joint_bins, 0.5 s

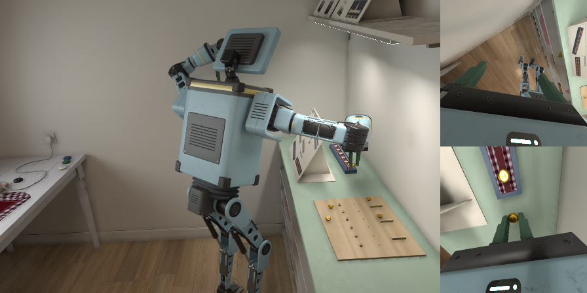R joints 76 72 -69 101 -101 81 -13, 438 -441 876, -1 1 -100, 66 -76 -1, 21. L joints 148 62 -92 107 118 -115 51, 379 338 1249, 0 1 -100, 0 -100 -1, 110. Torso joints 462. Base. Camera -1103 -1125 1670, 64 67 -37, 70 -71 -10

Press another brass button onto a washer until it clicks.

147 67 128 81 114 148 136 0 128 128 128 128 128 128 128 255 128 128 128 128
